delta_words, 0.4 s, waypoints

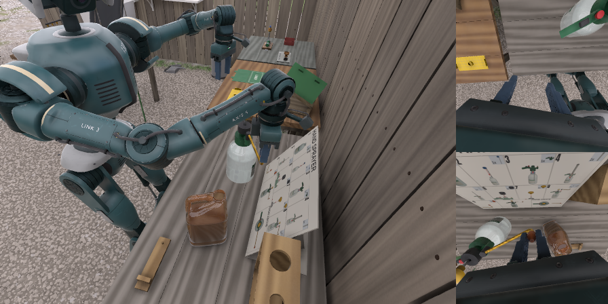R 115 441 470, -1 100 0, -8 0 -100, 17. L -8 401 910, -2 100 1, -52 0 -85, 59. Base. Camera 746, 2 68 74, 100 -3 0

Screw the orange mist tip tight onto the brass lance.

R down 1 cw 45 tipright 1 close 17 L right 0 B500500500
